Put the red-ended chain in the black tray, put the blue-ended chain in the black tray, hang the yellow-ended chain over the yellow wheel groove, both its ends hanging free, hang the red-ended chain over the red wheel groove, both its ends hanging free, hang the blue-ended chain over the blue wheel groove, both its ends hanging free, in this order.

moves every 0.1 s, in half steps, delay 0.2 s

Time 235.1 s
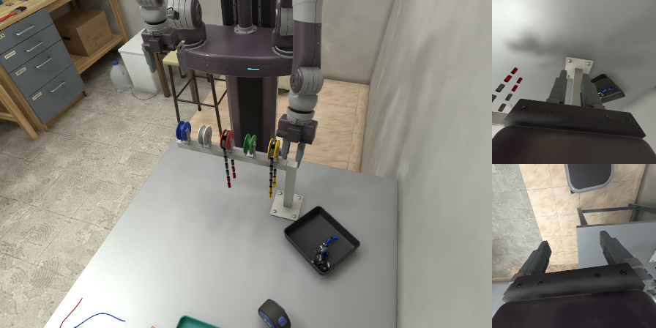C548 R433631470500600501598500479094e441530523 L532661389486595471593503463028e536556454

L555506406486514504500e538548456
L533506390484520506500e532564450
L519504382482524506500e526576444
L511510388482524506500
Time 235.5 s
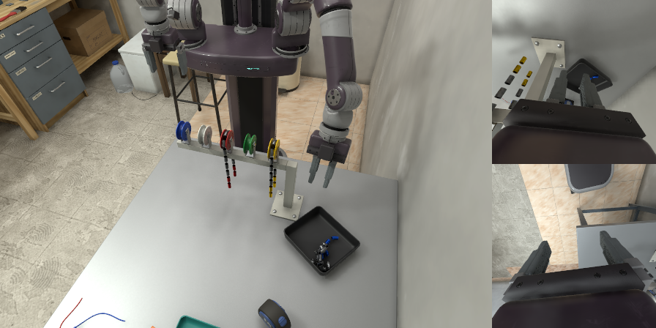C548 R433631470500600501598500479094e441530523 L541662370479592466588503453028e544567444

L507516402484520506500
L505522428486514504500
L504524452490510502500
L500522474494506502500
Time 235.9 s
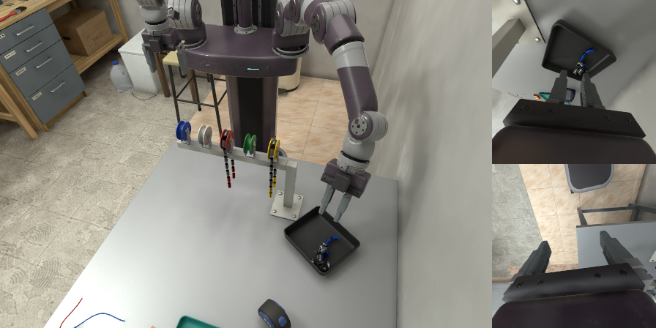C548 R433631470500600501598500479094e441530523 L543666349470587462580501440028e549586434

L498518490
L498510498
hold
hold
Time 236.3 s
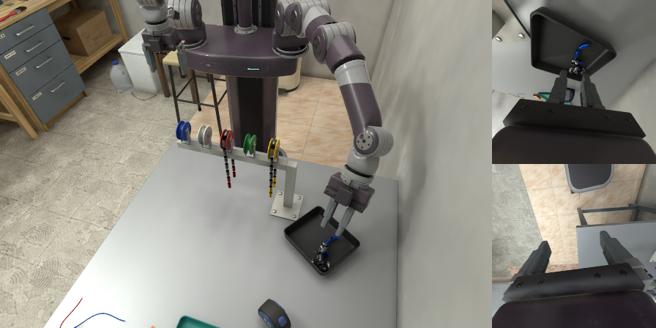C548 R433631470500600501598500479094e441530523 L544669346468586460578500438028e549594432

hold
hold
hold
L496500502
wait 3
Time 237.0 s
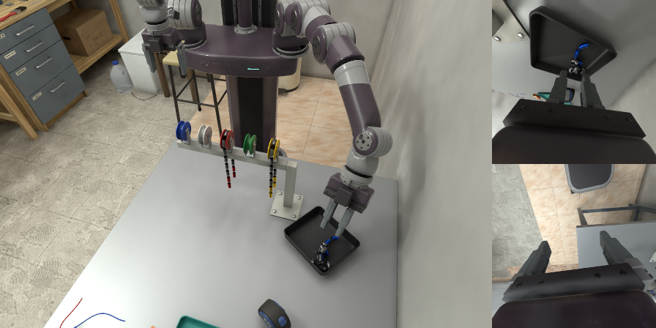C548 R433631470500600501598500479094e441530523 L543669346468586460578500438028e549594432

L502506504498504502500
L506512506496508502503
L510522508494514504500
L512528510492516506500
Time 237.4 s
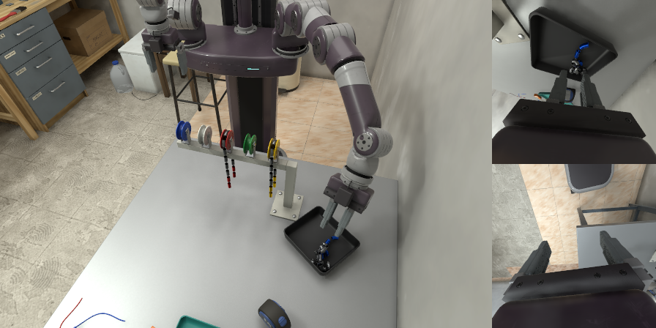C548 R433631470500600501598500479094e441530523 L544670346466585460577500436031e550595432

L510530508494514506500
L506530506496508504500
L502530504
L500528502
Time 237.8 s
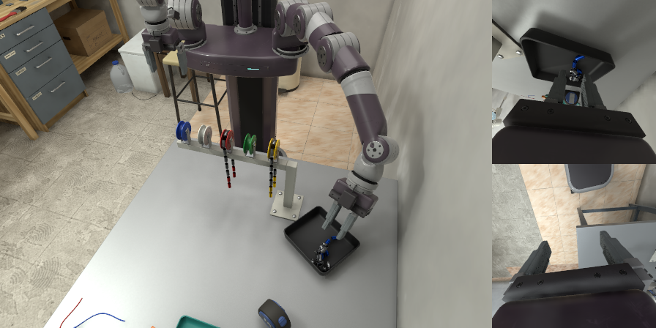C548 R433631470500600501598500479094e441530523 L546678347459582460570500428031e554602432

L498528502
L498524502
L498520502
L500512502
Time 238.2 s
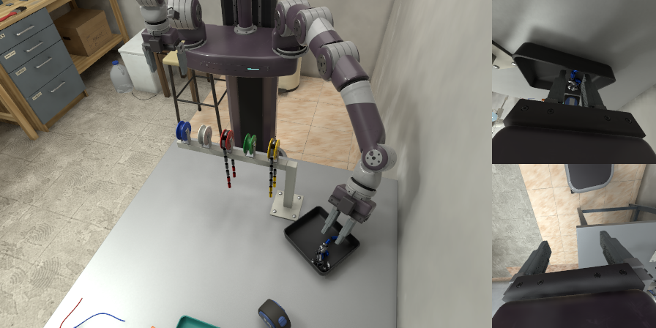C548 R433631470500600501598500479094e441530523 L546683348459582460570500429031e554607431

L500506502
hold
hold
hold
L500502502500502500469
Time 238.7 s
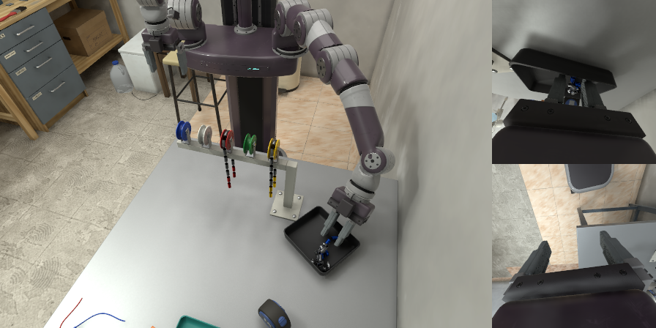C548 R433631470500600501598500479094e441530523 L546684348459582460570500429031e554608431

hold
hold
hold
hold
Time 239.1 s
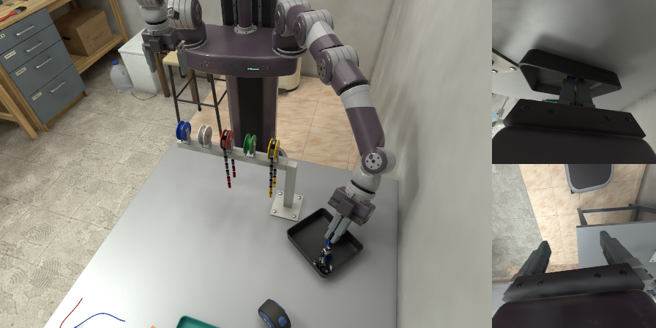C548 R433631470500600501598500479094e441530523 L546684348458582460569500428007e554608431

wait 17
L498496502
L498490502498500498500
L498476500496498500500
L498464502496498500500
L498450502494496500500
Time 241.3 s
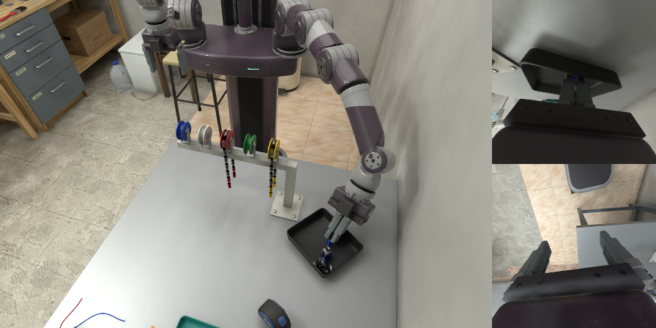C548 R433631470500600501598500479094e441530523 L546683348459582459570499428007e554605432

L496440500492496502500
L496426500492494502500
L496414500490492502500
L494400502488492504500
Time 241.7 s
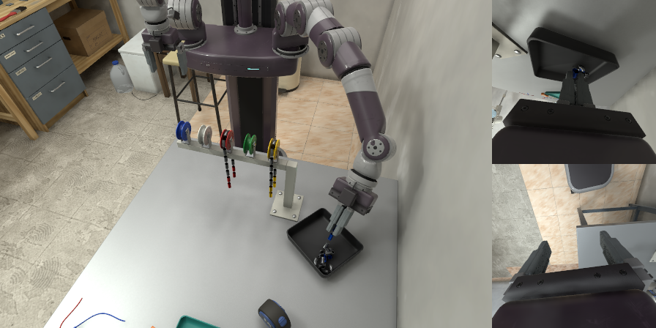C548 R433631470500600501598500479094e441530523 L546671347460579454572496431007e553592434

L492392500486492504500
L492384498486488506500
L492380500484488506500
L494378498484488506500
